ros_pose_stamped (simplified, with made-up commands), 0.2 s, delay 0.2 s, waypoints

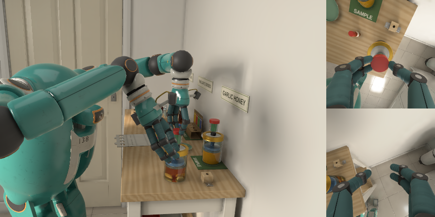R 514 -246 215, 57 0 -82, 0 -100 0, 42, tips 0 -30 146, 12 29 147, -12 29 146. L 488 1 194, 1 1 -100, 61 -79 -1, 33, tips 0 25 145, 12 -25 146, -12 -25 146. Base. Camera 608 -835 466, -20 95 -23, 98 22 4
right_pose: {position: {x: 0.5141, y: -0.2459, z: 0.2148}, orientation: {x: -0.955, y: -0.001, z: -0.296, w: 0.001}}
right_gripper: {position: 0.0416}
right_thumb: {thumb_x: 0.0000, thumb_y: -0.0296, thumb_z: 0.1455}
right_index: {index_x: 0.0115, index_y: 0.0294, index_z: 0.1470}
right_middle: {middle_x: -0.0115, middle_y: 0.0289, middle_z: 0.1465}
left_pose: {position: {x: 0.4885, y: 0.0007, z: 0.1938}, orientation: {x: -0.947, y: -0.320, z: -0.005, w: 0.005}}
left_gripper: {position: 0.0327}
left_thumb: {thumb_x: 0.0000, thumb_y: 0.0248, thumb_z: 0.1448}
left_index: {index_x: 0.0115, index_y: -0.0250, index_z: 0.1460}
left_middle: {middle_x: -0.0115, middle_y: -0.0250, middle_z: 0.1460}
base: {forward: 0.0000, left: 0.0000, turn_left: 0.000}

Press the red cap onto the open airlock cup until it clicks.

right_pose: {position: {x: 0.5141, y: -0.2459, z: 0.2148}, orientation: {x: -0.956, y: -0.008, z: -0.294, w: 0.001}}
right_gripper: {position: 0.0428}
right_thumb: {thumb_x: 0.0000, thumb_y: -0.0295, thumb_z: 0.1456}
right_index: {index_x: 0.0115, index_y: 0.0300, index_z: 0.1470}
right_middle: {middle_x: -0.0115, middle_y: 0.0287, middle_z: 0.1464}
left_pose: {position: {x: 0.4884, y: 0.0006, z: 0.1870}, orientation: {x: -0.947, y: -0.321, z: -0.003, w: 0.005}}
left_gripper: {position: 0.0186}
left_thumb: {thumb_x: 0.0000, thumb_y: -0.0012, thumb_z: 0.1348}
left_index: {index_x: 0.0115, index_y: -0.0030, index_z: 0.1385}
left_middle: {middle_x: -0.0115, middle_y: -0.0030, middle_z: 0.1385}
base: {forward: 0.0000, left: 0.0001, turn_left: 0.000}
